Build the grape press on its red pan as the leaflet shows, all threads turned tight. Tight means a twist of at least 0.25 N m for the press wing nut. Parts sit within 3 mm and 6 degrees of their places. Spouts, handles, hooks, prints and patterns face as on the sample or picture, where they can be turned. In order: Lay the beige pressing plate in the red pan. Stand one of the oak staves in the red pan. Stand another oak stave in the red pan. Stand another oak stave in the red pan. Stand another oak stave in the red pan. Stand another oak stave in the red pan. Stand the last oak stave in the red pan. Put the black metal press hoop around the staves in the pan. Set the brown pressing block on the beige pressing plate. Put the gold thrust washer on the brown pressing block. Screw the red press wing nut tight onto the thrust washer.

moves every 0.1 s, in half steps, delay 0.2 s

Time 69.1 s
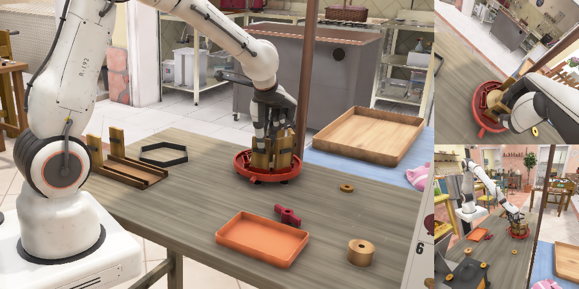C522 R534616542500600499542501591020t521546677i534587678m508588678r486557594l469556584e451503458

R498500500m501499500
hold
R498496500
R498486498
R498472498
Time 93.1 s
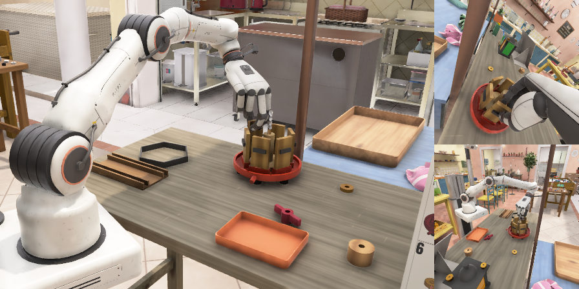C522 R529612570502600498555497416007t521553676i534581678m508581678r485561579l469560572e458539505

R500510498
R501504496
hold
hold
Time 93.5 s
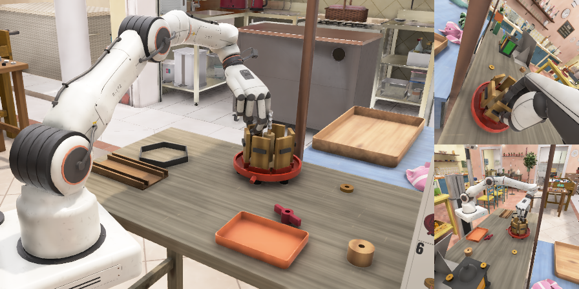C522 R529616570502600498555497416007t521553676i534581678m508581678r485561579l469560572e458540506

hold
Rt501507498i499496498m500496498
Rt500499500i500499500m500499500
Ri500501500m500501500
Rt500499500i500502500m500502500
Rt500499500i500503500m500503500
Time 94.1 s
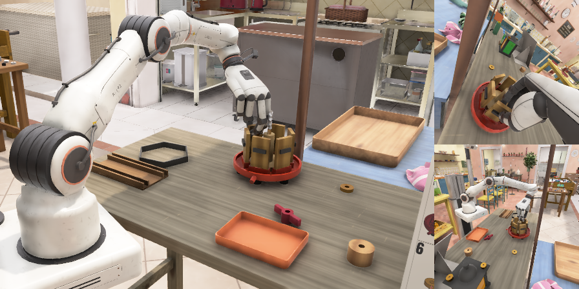C522 R529616570502600498554497416009t521552676i534582678m508581678r485561579l469560572e458540506

Rt500498500i500503500m500503500
Rt500497500m500503500
Rt500497500i500502500r500499502l500499502
Rr500497509l501497507
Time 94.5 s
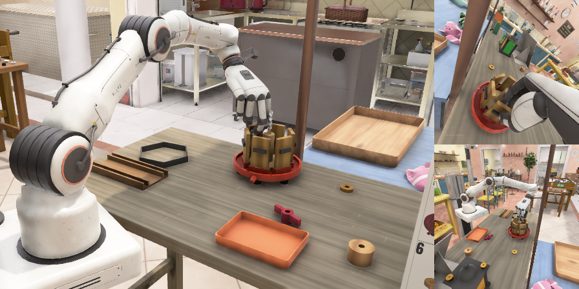C522 R529616570502600498554497416014t521550676i534585678m508585678r485561579l469560572e458540506

Rr500498507l502495507
Rt500499500r501496506l501499505
Rr501498505l500500504
Rl500500505
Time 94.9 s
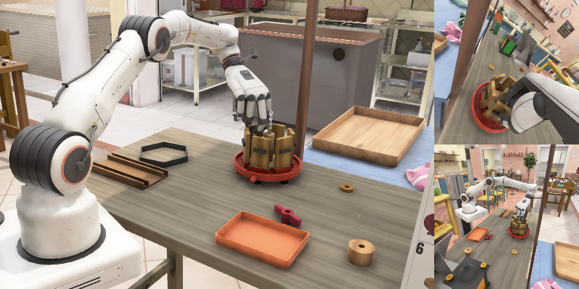C522 R529616570502600498554497416018t521547676i534586678m509586678r485558586l469556578e458540506

Rr500500503
Rr499500502
R498492498r499501502l501500501
R498480498r500501502
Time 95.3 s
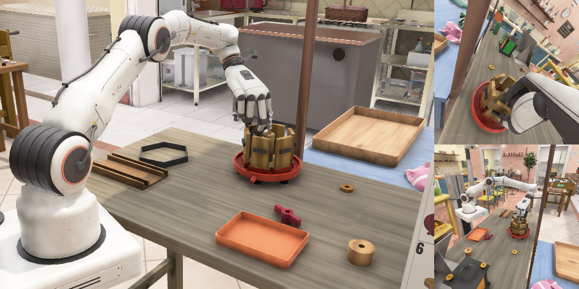C522 R529616570502600498554497416019t521547676i534587678m509586678r486556591l469556584e458540506

R496458497
R494436499
R469438503
R432462508
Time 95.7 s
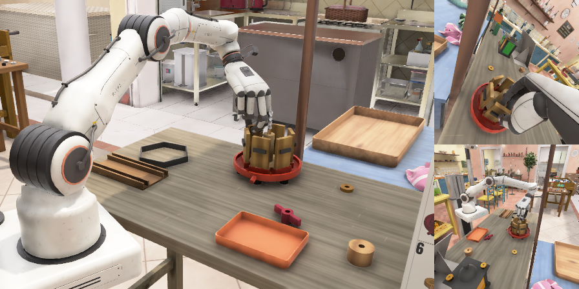C522 R529611570502600498555497416019t521547676i534587678m509586678r486557593l470556585e458539505

R404492513500498502500
R398516514
R400532513500498502500
R402540513502498502500
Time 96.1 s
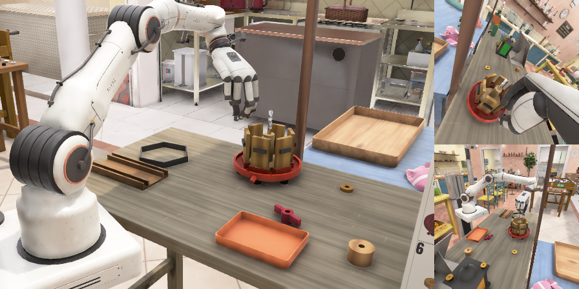C522 R516603573502600498555497417019t521547676i534587678m509586678r486557594l470556585e451533504

R400542513502498502500
R402542513
R400544513
R405544511501498504500
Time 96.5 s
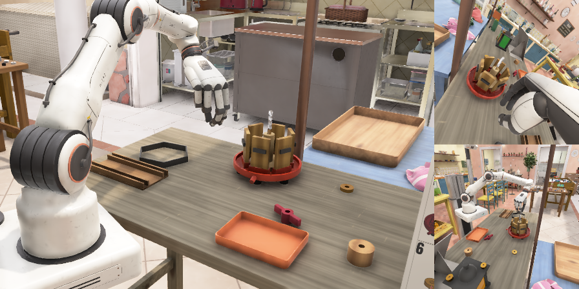C522 R495611576502600499556498417019t521547676i534587678m509586678r486557594l470556585e442529504

R406544512
R406546514
R416548514502498502500
R433546508
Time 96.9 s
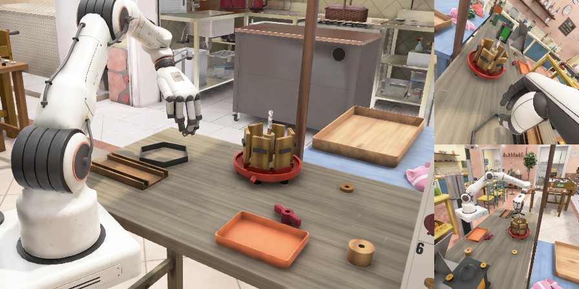C522 R474621580501600499557499418019t521547676i534587678m509586678r486557594l470556585e434530506

R453540504
R475532502
R494518499
R501506496
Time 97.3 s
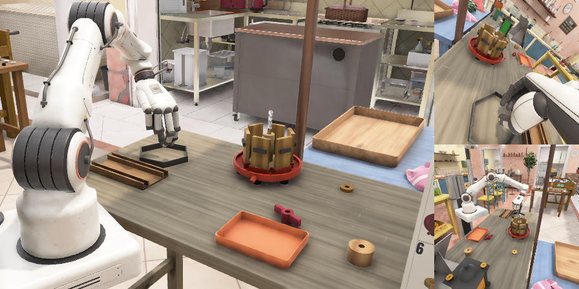C522 R459632583501600499558499419019t521547676i534587678m509586678r486557594l470556585e428534510

hold
hold
hold
Rt500497501i500506501m500501500
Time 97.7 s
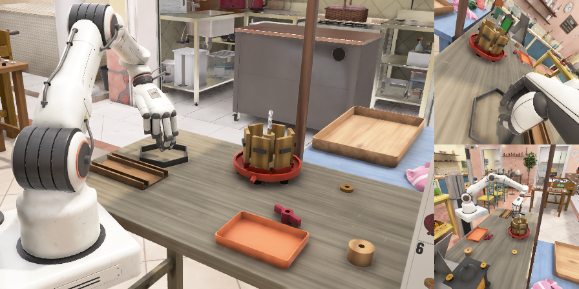C522 R458635583500600500558500419019t521547676i534587678m509586678r486557594l470556585e428534510

Rt500474504i501531501m501517502r499501508l500499502
Rt497442499i501567490m500553497r497515540l500500524
Rt498421483i498578476m499575485r495563563l495528557
Rt501429470i496560472m497573473r496616542l488589553
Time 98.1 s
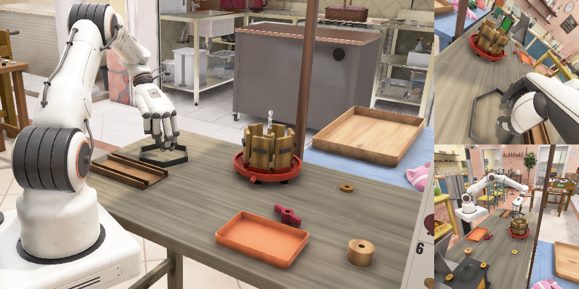C522 R458634583500600500558500419050t521531680i535607680m509597679r486557599l470555586e428534510

Rt502460477i495530481m497542478r498611506l485617509
Rt502482485i497514489m498517488r501566484l486590475
Rm499509492l498539470
Rr501505497l501511486
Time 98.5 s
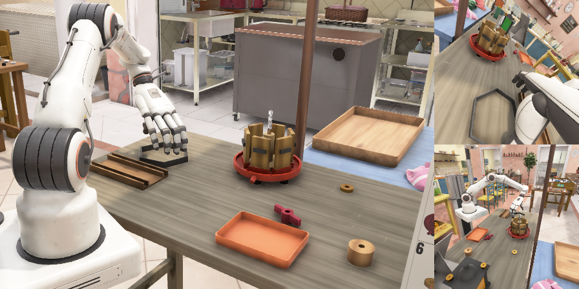C522 R458634583500600500558500419137t518455658i530680651m506678654r481675650l456658638e428534510

Rt500499498
R500500500t500505503i500494506m500493508r500495506l503494507
R502502500t500509508i500489512m500488512r500488512l504488513
R504504501t500512512i500488512m500488512r500487512l503488513
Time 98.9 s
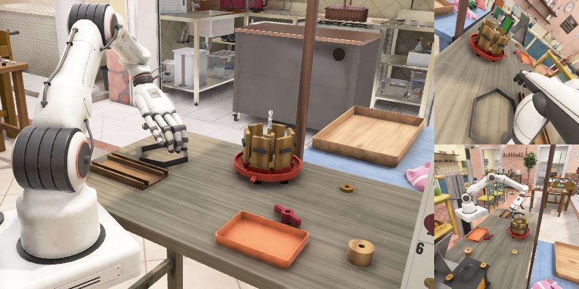C522 R458634583500600500558500419137t521448649i530684648m506685648r482686644l456676620e428534510

R504506501t500511510i500488511m500488511r500487511l501494505
R504506501t500510507i500488510m500489510r500489510l500495504
R504506501t500510505i500495504m500495504r500496504
R502510500t500507504i500495504m500496503r500496503l500499502
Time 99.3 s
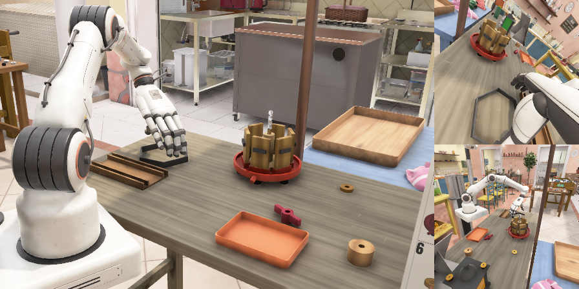C522 R459636584500600500558500419137t521461662i530669663m506669665r482670659l460663634e428535511

R500520500t500495498i500499500m500499500l500500501
R500526498t500492495i500498501m500498501
R500524498t500497498i500499501r500499501
R500514498t500503501
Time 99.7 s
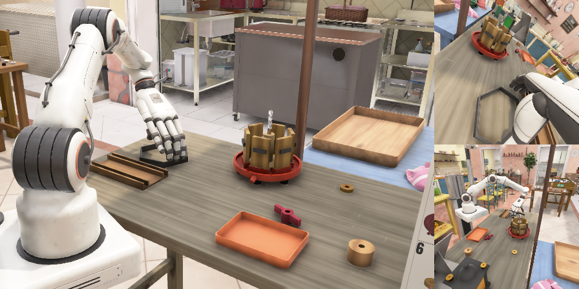C522 R459640584500600500558500418137t521466665i529663667m506664669r482664663l460661636e429537512

Rt500505502
R498498498t500505503
Rt500503501i500497502m500499501r500495503l500497503
Rt500501501m500498502r500498502l500497502
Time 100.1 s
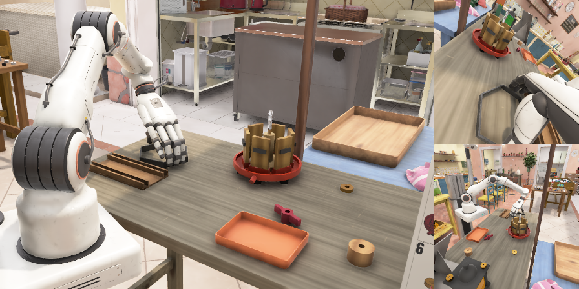C522 R459643584500600500558500419137t521467665i529663668m506663669r482664664l460659637e429539513

Rt500504503i500494504m500496504r500495503l500495504
R501498496t500504503i501494503m500495503r500495503l500495503
Rt500505503i501494504m500494504r500495503l500495503
Rt500504502i500495503m500494503r500496503l500495503
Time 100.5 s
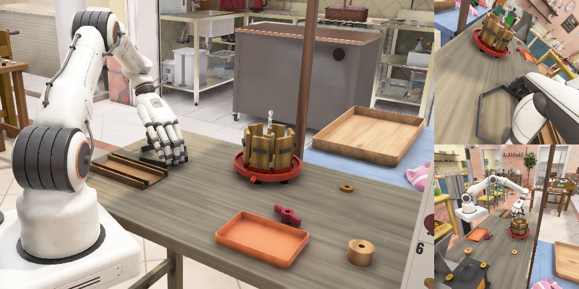C522 R459643584500600500558500419137t521471668i529658671m506660672r482660667l460655641e429539513

Rt500504502i500495503m500495503r500496503l500495504
Rt500504503i500498501m500495503r500495503
Rt500504503i500499500m500495503r500494502
Rt500502501m500495501r500494501l500498501
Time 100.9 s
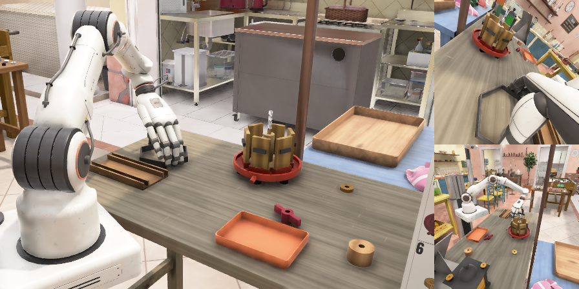C522 R459643584500600500558500419137t521477671i530654675m506653676r482654671l460648645e429538513

Rt501500499m500494501r500499500l500498501
Rt500505502i500498501m500498500r500501500
Rt500511504i500496502m500498501r500498501
Rt499516505i500493502m500497501r500499500
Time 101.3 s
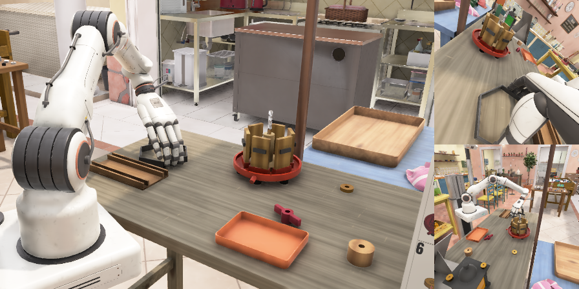C522 R459642584500600499558500419137t522476671i530653674m506650677r482650672l460645647e429538513

Rt500516504m500495501
Rt499514504i500493502
Rm500494501
Rt499513503
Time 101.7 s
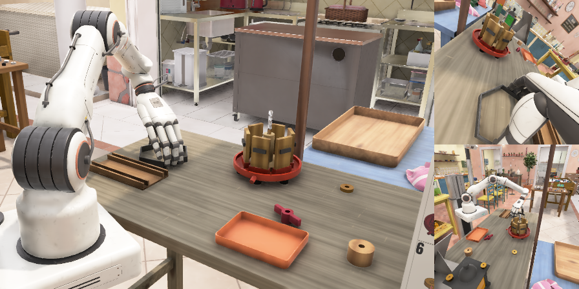C522 R459642584500600500558500419137t521479673i530652675m506651677r482651672l460644647e429538513

hold
R500498498
R500488498
R501472496
R505448497
R511428494
R528412491
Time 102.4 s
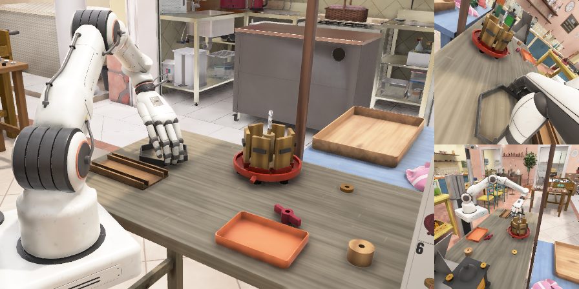C522 R459640584500600500558500419137t521480673i530653675m506652677r482652671l460644647e429537513

R544406483t498511503i500492503m500493501
R558410480
R567420475
R578428473500502500500
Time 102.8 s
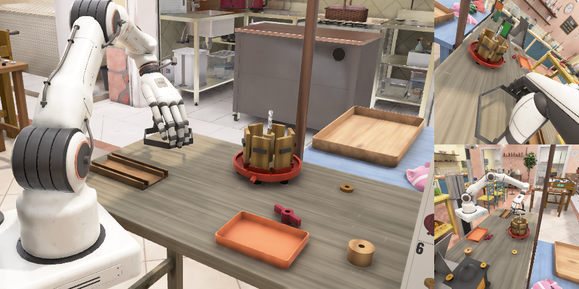C522 R465623582500600500558500419137t521480673i530653675m506652677r482652671l460644647e431531507

R582436472
R586444471
R589446469
R591446469498502498500
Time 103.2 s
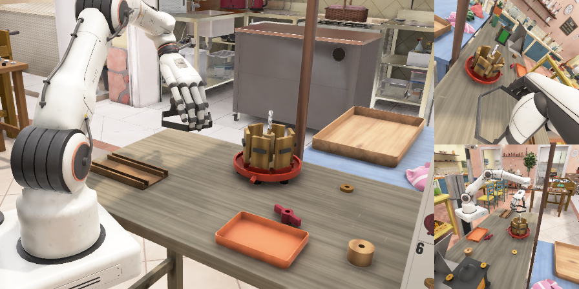C522 R481608577499600500557501418137t520479673i530652675m506651678r482651672l460644647e437525502

R588446471
R589448469500502498500
R589448467t500513504i499494502m500495501
R591448467
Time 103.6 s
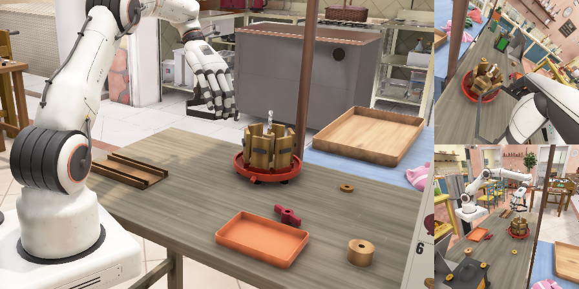C522 R500597571499600500557500418137t520479673i530652675m506651678r482651672l460644647e444524498

R591452469500502498500
R593462468
R589480469
R576506473
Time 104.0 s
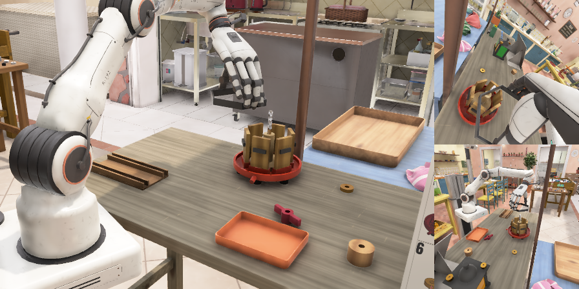C522 R520587565499600500556501417137t520479673i530652675m506651678r482651672l460644647e452525496

R561528478500502498500
R541546485
R526558488
R511564494
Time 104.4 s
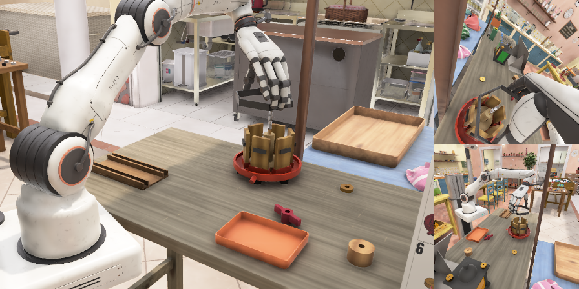C522 R537588559499600500555501417137t521479673i530652675m505651678r482651672l460644647e460529496

R505558497
R500546498
R499530496t500512503r500497501
R499512496
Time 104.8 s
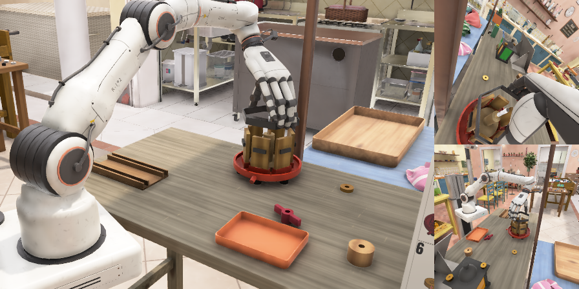C522 R541601558499600500555500416137t521479673i530652675m505651678r482651672l460644647e462531496

R498500498500500500500
hold
R498496498
hold
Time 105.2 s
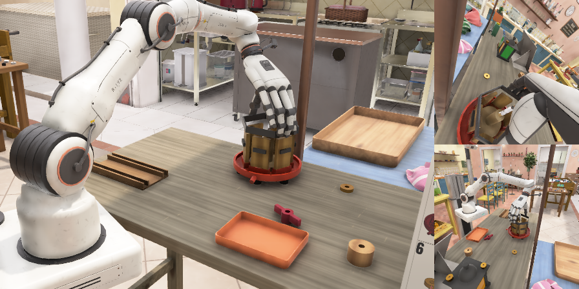C522 R541605558500600500555500416137t521479673i530652675m505651678r482651672l460644647e462531497

R499502496
R501508496
R501508496502500498500
R501506496
R499504496
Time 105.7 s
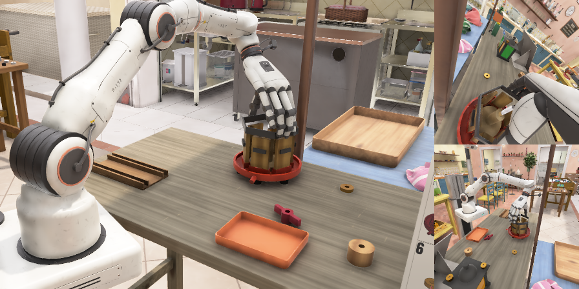C522 R541607558500600500555500416137t521479673i530652675m505651678r482651672l460644647e462531497

R499504496
R499510496
R498516498
R500522498
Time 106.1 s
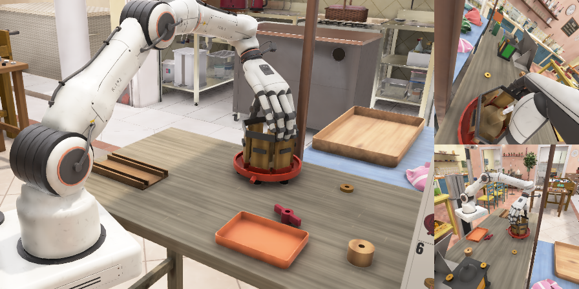C522 R541609558500600501555500416137t521479673i530652675m505651678r482651672l460644647e462531496

R501524496
R501520496
R499512496
Rt498512503m501495501r500497501
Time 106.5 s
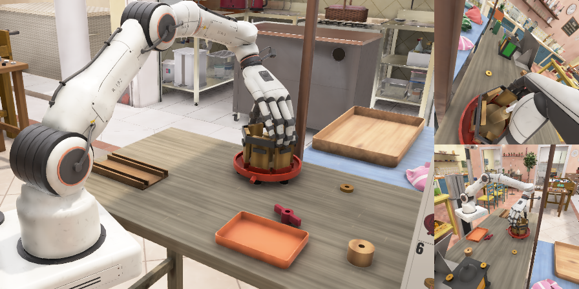C522 R541614557500600501555500416137t521479673i530652675m505651678r482651672l460644647e462532497

hold
R500498498
hold
R500500498t499508502i500495501m500496500
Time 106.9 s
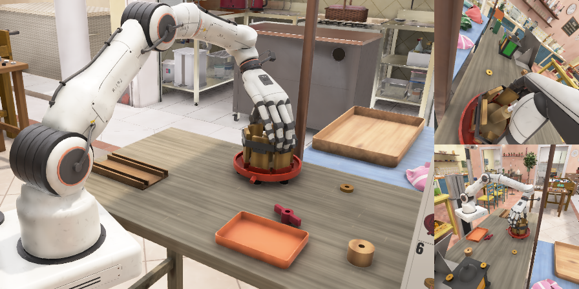C522 R541616557501600501555500416137t521479673i530652675m506651678r482651672l460644647e462532497

Rt500503501i500498501m500499500r500499500
Rt500499500i500501500m500501500r500501500
Rt500499499i500501499m500501499r500501499l500502499
Rt500499499i500501499m500502499r500502499l500503498
